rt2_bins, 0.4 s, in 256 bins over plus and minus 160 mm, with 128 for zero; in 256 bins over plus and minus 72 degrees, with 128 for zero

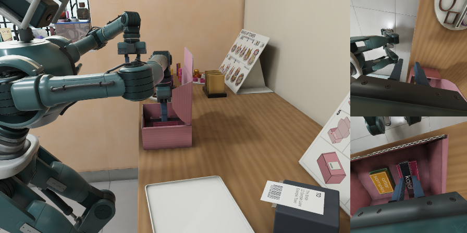R 441 48 847, 1 -1 -100, 1 100 -1, 21. L 333 257 969, -2 -17 -98, 100 -9 0, 30. Base. Camera 386 -1012 1259, 8 93 -36, 99 -10 -3

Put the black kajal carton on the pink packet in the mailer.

0 128 128 125 128 128 128 217 128 128 128 128 128 128 185 128 128 128
